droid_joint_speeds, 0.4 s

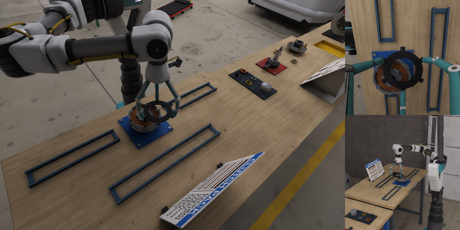R joints 97 45 -82 102 -88 98 -92, 512 -140 116, 4 0 -100, 86 -51 3, 114, tips 0 -62 199, 56 33 200, -55 33 200. Torso joints 302. Base. Camera 894 -400 621, -49 43 -76, 59 80 8

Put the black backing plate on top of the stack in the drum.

[-0.09, 0.20, -0.01, 0.17, -0.02, -0.05, -0.07, 0.43, 0.000, 0.000, 0.000, 0.000, 0.000, 0.000, 0.000, 0.000, 0.000, 0.000, 0.000, 0.000, 0.000]
